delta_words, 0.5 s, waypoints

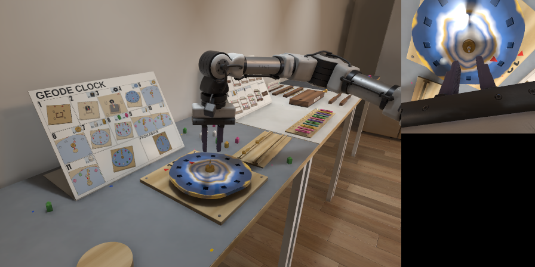R 36 315 662, -1 100 -1, -100 -1 -8, 28. Base. Camera 426, 1 38 92, 100 -1 0

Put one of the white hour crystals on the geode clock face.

R right 15 up 15 away 80 tipnear 11 cw 43 tipleft 4 B500500500
